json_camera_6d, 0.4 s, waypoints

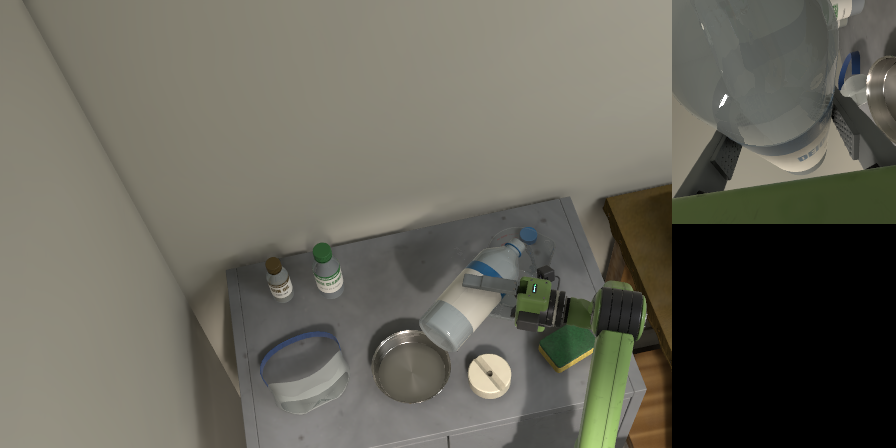R 232 122 1581, -96 -15 24, 12 55 82, 79. Camera 1605, -12 -55 -83
{"arm": {"position": [0.232, 0.122, 1.581], "rotation": [0.260, -0.819, 0.512, 0.120, 0.553, 0.824], "gripper": 0.079}}

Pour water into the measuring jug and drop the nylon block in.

{"arm": {"position": [0.232, 0.120, 1.579], "rotation": [0.261, -0.812, 0.521, 0.107, 0.561, 0.821], "gripper": 0.072}}
